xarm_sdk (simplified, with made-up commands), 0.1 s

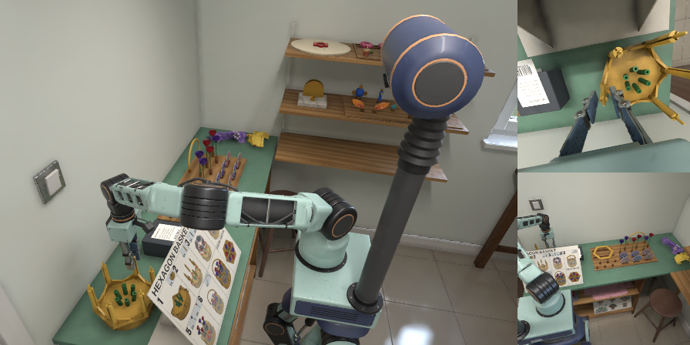R 602 35 127, 0 0 -100, -9 100 0, 30. Base. Camera 141 705 970, 10 -83 -55, -99 -15 6
arm.set_servo_cartesian([602.5, 34.5, 127.0, 179.9, -0.1, -175.0])
arm.set_gripper_position(183)
base.move(0.0, 0.0, 0.0)

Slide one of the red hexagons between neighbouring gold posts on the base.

arm.set_servo_cartesian([601.4, 30.5, 180.3, 179.9, -0.1, -174.5])
arm.set_gripper_position(121)
base.move(0.0, 0.1, 0.0)
